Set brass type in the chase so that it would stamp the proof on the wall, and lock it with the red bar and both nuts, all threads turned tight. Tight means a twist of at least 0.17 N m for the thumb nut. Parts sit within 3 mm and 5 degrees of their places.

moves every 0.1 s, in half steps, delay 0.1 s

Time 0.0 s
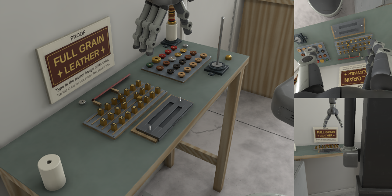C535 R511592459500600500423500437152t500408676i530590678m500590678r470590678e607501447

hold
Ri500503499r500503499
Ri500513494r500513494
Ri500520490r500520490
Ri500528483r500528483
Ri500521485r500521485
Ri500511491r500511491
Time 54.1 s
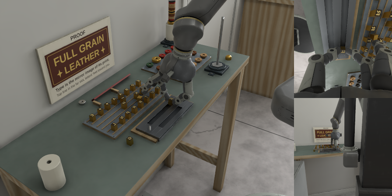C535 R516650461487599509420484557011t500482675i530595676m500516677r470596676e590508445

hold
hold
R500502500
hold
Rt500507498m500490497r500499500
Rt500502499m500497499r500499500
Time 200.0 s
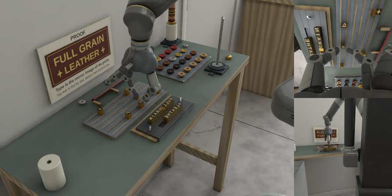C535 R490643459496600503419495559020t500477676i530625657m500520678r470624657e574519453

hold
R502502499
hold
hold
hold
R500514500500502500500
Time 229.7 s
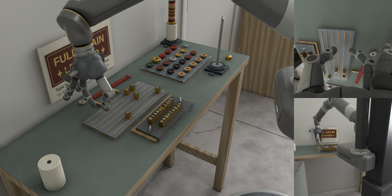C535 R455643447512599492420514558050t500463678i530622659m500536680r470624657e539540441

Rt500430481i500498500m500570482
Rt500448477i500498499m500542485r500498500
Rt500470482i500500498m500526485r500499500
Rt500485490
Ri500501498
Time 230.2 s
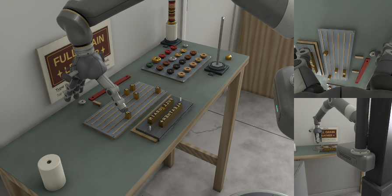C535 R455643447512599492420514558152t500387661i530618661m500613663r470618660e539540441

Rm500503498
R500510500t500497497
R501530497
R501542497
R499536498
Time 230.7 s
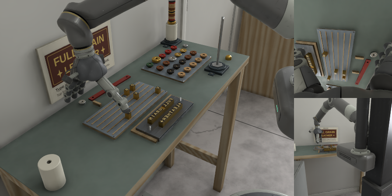C535 R455647446512599492420514558152t500381656i530619660m500618660r470617661e537542441

R500526500
R500516500
R500512500
R500510500
R502506499
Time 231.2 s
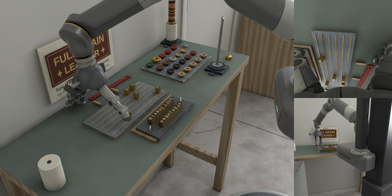C535 R455653446512599492420514558152t500381656i530619660m500618660r470618661e536544441

R502504495r500501499
R503502486
R505502472r500501499
R507502460
R506502458r500501499
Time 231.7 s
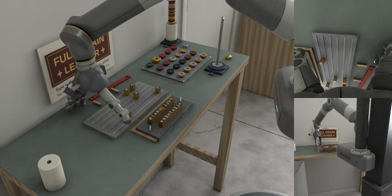C535 R456653442511599493420513558152t500381656i530619660m500618660r470618660e537542439

R504502459
R504502459r500502499
R506502458
R506500458
R505500465r500499501
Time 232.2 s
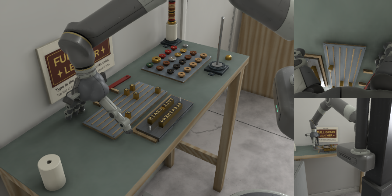C535 R457653431511599493420514559152t500381656i530619660m500618660r470621658e538540433

R502500480
R501500491r500497502
R501500497
R502496499r500496502
R502488499r500497502
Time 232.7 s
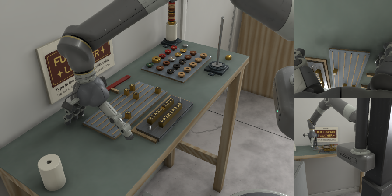C535 R458653427511599492420514558152t500381656i530619660m500618660r470620659e538540432

R501480502r500498501
R499472503r500501500
R501472508
R507478517r500501499
R513486536500502500500
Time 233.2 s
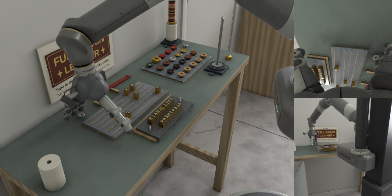C535 R458647428512599492420514558152t500381656i530619660m500618660r470618660e540537433

R521490560
R528492575500504500500
R530496581500504500500
R529500579500504500500
R527500580500504500500
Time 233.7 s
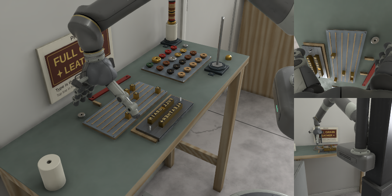C535 R465645446511599492422514560152t500381656i530619660m500618660r470617661e545532441

R528498575500504500500
R526498567499504498500
R519500550499504498500e508498529
R511506530
R504508516
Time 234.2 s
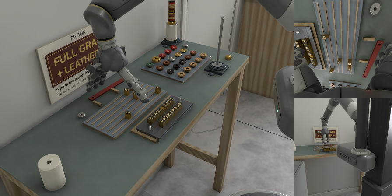C535 R471645463511599490424515563152t500381656i530619660m500618660r470617661e548530449

R502508504
hold
R500502500
hold
hold
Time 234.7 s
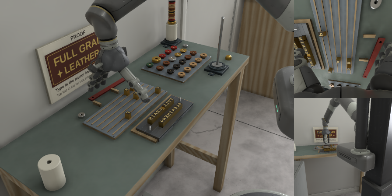C535 R471647464511599491424515563152t500381656i530619660m500618660r470617661e547531449

R500516500
R500532500
R500532500
R500524500
R500516500
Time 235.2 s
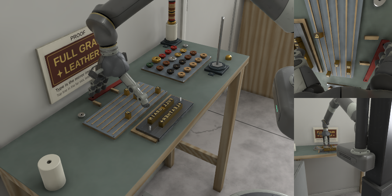C535 R471653464511599491424515563152t500381656i530619660m500618660r470617661e545533450

R500512500
R497508497500502500500
R488506492500504500500r500502499
R470504480499508498500
R454504468499510498500m500501499
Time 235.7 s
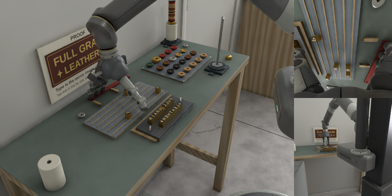C535 R468654462510599491426513566152t500381656i530619660m500618660r470619660e543535449

R447504462497508499500
R451504460497506499500
R454502459
R458502457
R462504457497496497500
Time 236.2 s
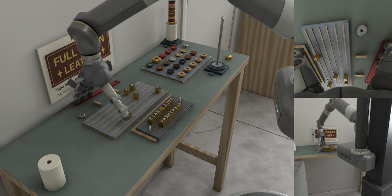C535 R455654452509599491430513570152t500381656i530619660m500618660r470620659e537544444

R466504456m500501499r500499500
R469504457497494499500
R472504455499492498500
R474504454497492499500m500502499
R475504456497490499500
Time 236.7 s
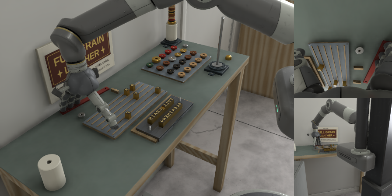C535 R446654441510599492427513567152t500381656i530619660m500618660r470617661e532551438

R479502455497490497500
R481504456497490497500r500502499
R483504455497488499500m500499501
R488504455499486498500i500499501
R490502456499486498500m500498501
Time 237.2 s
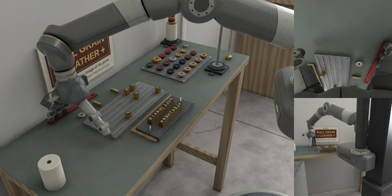C535 R441654429511599493420513559152t500381656i530619660m500620659r470620659e529558432

R492502456497486497500m500498501
R495502458497486497500i500498501
R497504458499484498500m500498501
R502504458499482498500
R504504459498482496500r500499501
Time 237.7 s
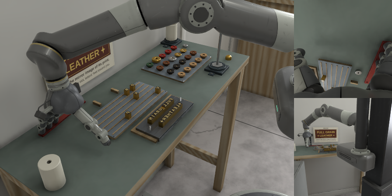C535 R440654418512599494413513548152t500381656i530618660m500618660r470619659e527561427

R510504463498482496500
R516504465498480496500
R522504469498476496500
R526504474498476496500r500499500
R530504479498474496500
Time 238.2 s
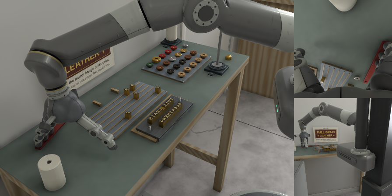C535 R444654410512599497406513531152t500381656i530618660m500618661r470619660e529557423

R532504484498472496500m500501500
R537504489498472496500i500501500
R540504496498472496500m500501500
R542502502500470494500
R542502506500470494500m500499500r500501499
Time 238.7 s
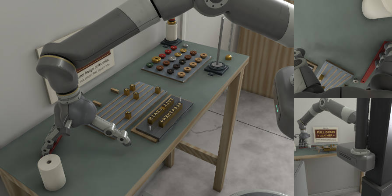C535 R453654408513599500401513505152t500381656i530620659m500620660r470618660e534547423

R539504510500470496500i500498501
R538504512500472496500
R528504510500480496500i500497501m500499500
R516504506500488496500m500499500
R508504503r500502499
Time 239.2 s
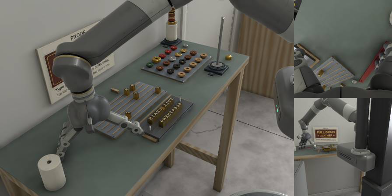C535 R460654411512599503402512484152t500381656i530617661m500617661r470617661e538540425

R505502502m500501499
R503494501
R503486501i500501499m500502499
R500488500i500502499r500499501
R500494500
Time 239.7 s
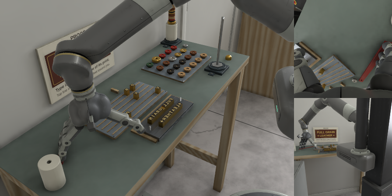C535 R461652411514599503402514484152t500381656i530616661m500619660r470620660e539540425

Ri500502499
hold
R500494500
R500468500
R500444500
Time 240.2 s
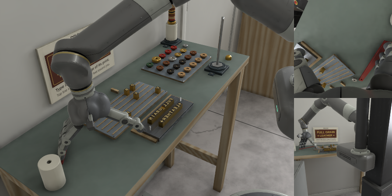C535 R461650411514599503402515484152t500381656i530618660m500619660r470619660e539539425

R500450500
R501470502
R500488500
hold
hold
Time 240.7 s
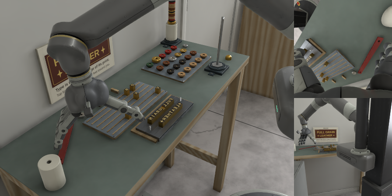C535 R461642411514599503402515484152t500381656i530618660m500619660r470619660e541536425

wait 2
Rt500503503i500501500m500496503r500501499
Rt500512511i500502499m500487510r500503498
Rt500521517i500504498m500478515r500505497
Rt500524517i500501500m500476515r500501500
Ri500500501r500500501
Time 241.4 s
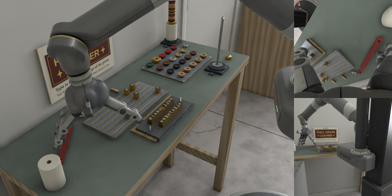C535 R461642411514599503402515484152t500393667i530622658m500604671r470623658e541536425

Ri500502499r500501500
Ri500503498r500503498
hold
Rt500505500m500495500
R497500503t500512500m500488500
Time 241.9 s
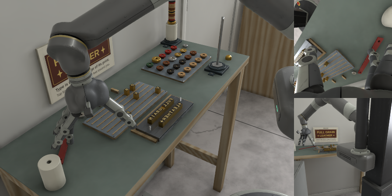C535 R461642411514599503402515484152t500408676i530625657m500589678r470625657e541536425

R491502504t500512500m500488500
R482504508499502503500t500510500m500489500
R472506512498504505500t500508500m500489500
R466506517499506507500t500507500m500489500
R462508518499506509500t500506499m500489499
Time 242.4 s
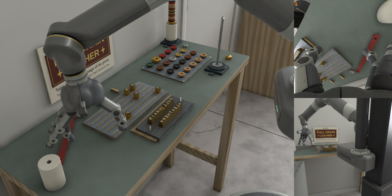C535 R455643413511599502402512486123t500424677i530625657m500570678r470625657e539539426

R461506516499506509500t500506499m500489499
R461500515499506507500t500507500m500488500
R461500516499504507500t500508500m500487501
R461500516499504507500t500509500m500487501
R461500516499506507500t500509500m500488496
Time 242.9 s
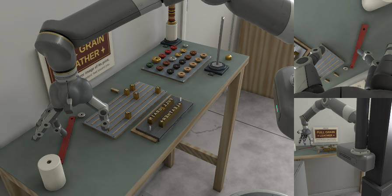C535 R444644417505600501401505491095t500434676i530625657m500552679r470625657e535546428

R461498516501506508500t500509500m500488490
R461500516501506508500t500509500m500488484
R461498516499506507500t500510500m500489486
R466500517498504505500t500510500m500490492
R471504514500504504500t500511495m500491497
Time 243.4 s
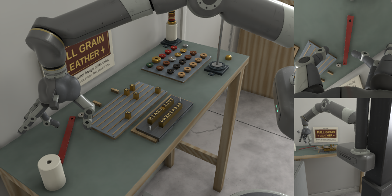C535 R434644422499600500400499496062t500447676i530625657m500532661r470625657e531553429

R482520508t500512489m500497499
R490534502502502504500t500512485m500496499
R494530500t500512486
R500516500t500510491m500498500
R500506500t500507496
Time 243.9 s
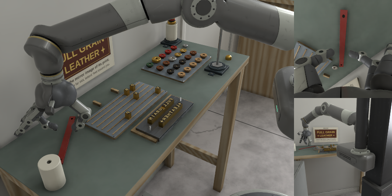C535 R431650423497600501400497498037t500466659i530625657m500526660r470625657e529558429

R500502500t500506499
Rt500497504i500498502m500494498r500498502
Rt500502501i500500499m500499500r500499500
Ri500500499m500501500
Ri500501499r500501499
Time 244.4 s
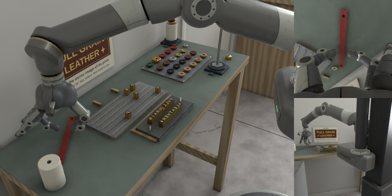C535 R431650423497600501400497498031t500470659i530623658m500524660r470621660e529558429

R500504500r500503497
R503516501r500503497
R503528501499498498500r500505496
R500532500
R500532500r500505496
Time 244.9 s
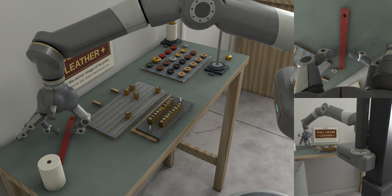C535 R431655423498600500400498497031t500471658i530625657m500526660r470622659e528561429

R502524499r500503497
R500514500
R500508500
R500506500
hold
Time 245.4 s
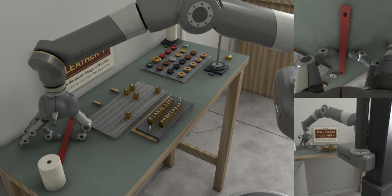C535 R431659423498600500400498497031t500471658i530625657m500526660r470625657e527562429

hold
Rt500505500m500495500
hold
hold
Rt500503500m500495500
Rt500503500m500495500
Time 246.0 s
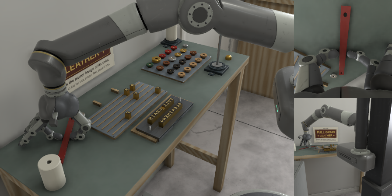C535 R431659423498600500400498497022t500476658i530625657m500520660r470625657e527562429

Rt500503500m500495500
Rt500503500m500495500
Rt500504500m500495500
Rt500499500m500499500
Rt500501499i500498502m500498498r500498502
Rt500502498i500493506m500496497r500493506
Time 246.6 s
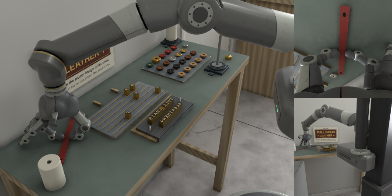C535 R431659423498600500400498497014t500478658i530624657m500516660r470625657e527562429

Rt500502499i500493506r500493506
R500498500t500503499i500492506m500495498r500492506
R500492500i500492506r500492506
R500486500i500492506m500496499r500492506
R500482500t500503499i500492505m500496499r500492505
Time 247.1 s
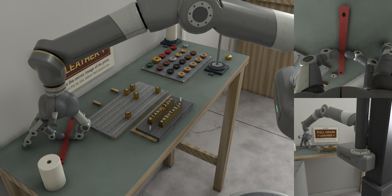C535 R431658423498600500400498497013t500479657i530613667m500514659r470613666e527562429

R500476500i500492505r500492505
R500472500i500494504m500495498r500493504
R505466502500502500500t500504499i500493504r500492504
R513460505500504500500
R531464513500508500500i500498501
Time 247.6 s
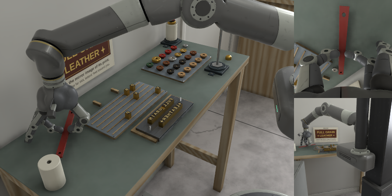C535 R432650423498600500400498499012t500479658i530602673m500514660r470601673e529556429

R558478519500514500500i500498501
R579488527499518498500
R592494533499522498500
R597498535499524498500
R601500533499524498500e561426520
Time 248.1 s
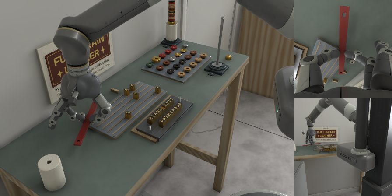C535 R453647431497600500401497516012t500479658i530600674m500514660r470600673e543533433

R602500535499524498500
R602500535501524497500
R599500534501526497500
R599500534499524498500
R600500536499524498500
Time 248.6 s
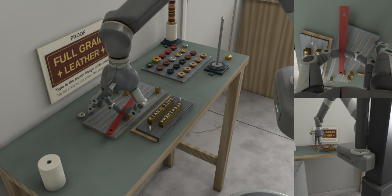C535 R481647441497600501408497539012t500479658i530600674m500514660r470600673e560517437

R600498536499524498500
R596498531502524499500
R585500527502520499500
R566502522499516498500
R539504516499510498500
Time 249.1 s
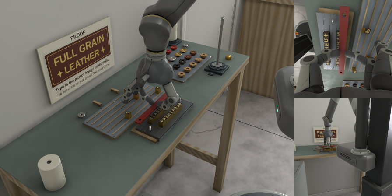C535 R505647449497600501418497557012t500479658i530600674m500514660r470600673e575507437

R518506507
hold
R500504500
hold
R498502501
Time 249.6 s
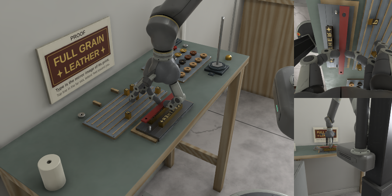C535 R507648450498600501419497558012t500479658i530600674m500514660r470600673e576507438

hold
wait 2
R499506498
R499510498
R497510499
R500506500
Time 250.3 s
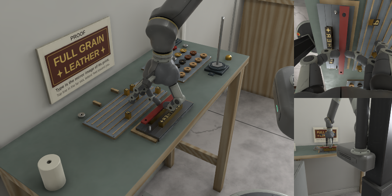C535 R506650450498600501419497558012t500479658i530600674m500514660r470600673e574508438

hold
R502502499
R500502500
hold
hold
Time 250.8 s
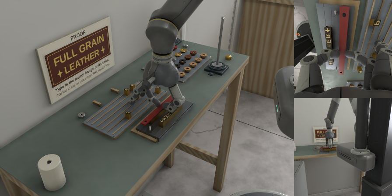C535 R506650450498600501419497558012t500479658i530600674m500515660r470600673e574508438

Rt500502499m500497499
Rt500500501m500499500
Rt500498500m500502500
Rt500497500m500503500
Rt500495500m500505500
R500502500t500492500i500507496m500510500r500507496
Rt500495500i500515490r500515491
Ri500516490r500518489
Ri500515490r500516489
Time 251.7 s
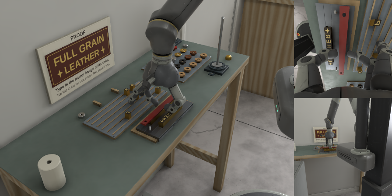C535 R506651450498600501419497558029t500472658i530610668m500524660r470610668e573508438

Ri500511492r500510492
Ri500507494r500506495
hold
R500496500i500502498r500502498
R500488500i500503497
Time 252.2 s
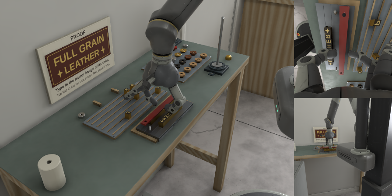C535 R506651450498600501419497558031t500472658i530622659m500526660r470624658e574508438

R501470502
R501450502
R500444500
R500452500
R500470500
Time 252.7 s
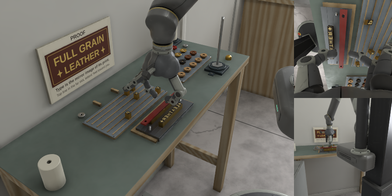C535 R507640450497600501419497558031t500472658i530622659m500526660r470624657e582504437

hold
hold
hold
Rt500498502i500502498m500503502r500499501
Rt500485512i500494504m500516512r500491507
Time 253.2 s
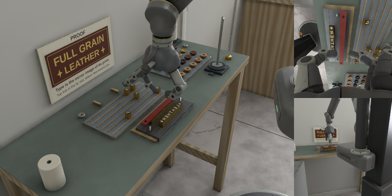C535 R506637450498600501419497558031t500472658i530622659m500526660r470624657e582504437

Rt500463520i500482512m500540519r500479515
Rt500448516i500480513m500549515r500473517
Rt500451507i500479511m500542506r500475515
Rt500468499i500488504r500484508
Rt500484497i500496500m500512498
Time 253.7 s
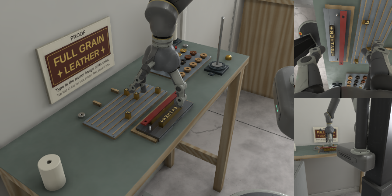C535 R507637450498600501419497558141t500417679i530592679m500581680r470596676e582504437

Rm500507498
Ri500502498
R499500498t500508499i500492499m500493499r500491500
R496500495t500512500i500488500m500488500r500488500
R491502489i500488500m500488500r500489500
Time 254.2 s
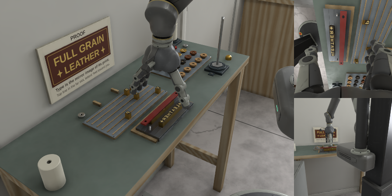C535 R506637449498600501419497558148t500412677i530585678m500584678r470585679e582504436

R484504478t500509499i500489500m500489500r500489500
R480506467t500507500i500489500m500489500r500489500
R475506463t500507500i500489500m500489500r500489500
R475506463t500507500i500489500m500489500r500489500
R475506463t500507499i500488500m500489500r500489500
